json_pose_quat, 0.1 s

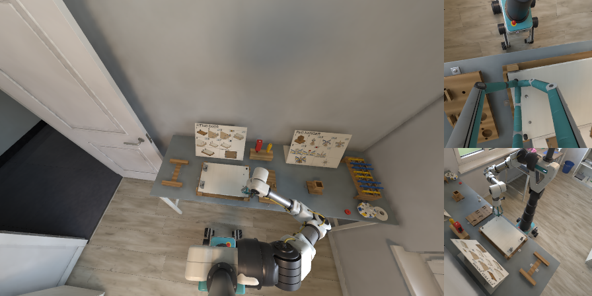R 398 -153 938, 0 13 -99, 67 74 10, 0, tips 0 -7 198, 5 3 198, -6 3 198. Base. Camera 49 -5 1983, 57 4 -82, 6 -100 0
{"arm": {"position": [0.398, -0.153, 0.938], "rotation": [0.023, -0.358, -0.932, -0.062], "gripper": 0.000, "thumb": [0.000, -0.007, 0.198], "index": [0.005, 0.003, 0.198], "middle": [-0.006, 0.003, 0.198]}, "base": [0.000, 0.000, 0.000]}

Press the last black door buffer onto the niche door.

{"arm": {"position": [0.399, -0.155, 0.937], "rotation": [0.000, -0.330, -0.944, -0.006], "thumb": [0.000, -0.007, 0.199], "index": [0.003, 0.002, 0.198], "middle": [-0.004, 0.002, 0.198]}}
